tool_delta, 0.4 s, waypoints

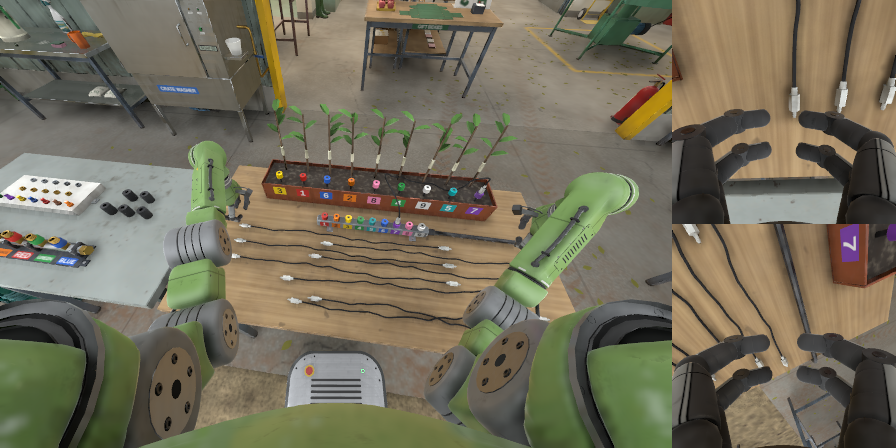R 560 558 348, 21 95 22, 42 -29 86, 24, tips 18 -20 130, 18 20 130, -18 20 131, -18 -20 131. L -357 661 512, 1 100 -1, -19 -1 -98, 25, tips 18 20 131, 18 -21 130, -18 -20 131, -18 20 130. Base. Head 0 55. Camera 1526, 0 82 57, 100 0 0

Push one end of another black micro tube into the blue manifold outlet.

R497501503500500500499t500500500i500501500m500500500r500500500 L503500499500500500499t500500500i500500500m500500500r500500500 B500498500
